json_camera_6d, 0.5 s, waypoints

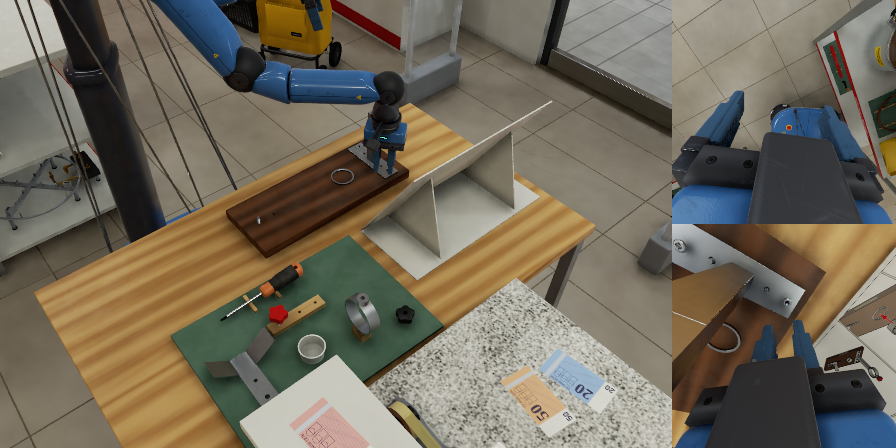R 116 -141 1524, 1 70 72, 98 15 -16, 24. L -54 -606 1823, 26 64 72, 2 74 -67, 94. Base. Camera 1073, -1 -69 -72
{"right": {"position": [0.116, -0.141, 1.524], "rotation": [0.216, -0.702, 0.679, 0.976, 0.147, -0.159], "gripper": 0.024}, "left": {"position": [-0.054, -0.606, 1.823], "rotation": [0.965, -0.189, -0.182, 0.019, 0.741, -0.672], "gripper": 0.094}, "base": [0.000, 0.000, 0.000]}

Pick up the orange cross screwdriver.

{"right": {"position": [0.057, -0.096, 1.458], "rotation": [0.886, -0.317, 0.338, 0.463, 0.636, -0.617], "gripper": 0.059}, "left": {"position": [-0.054, -0.606, 1.822], "rotation": [0.966, -0.189, -0.179, 0.021, 0.742, -0.670], "gripper": 0.094}, "base": [0.000, 0.000, 0.001]}
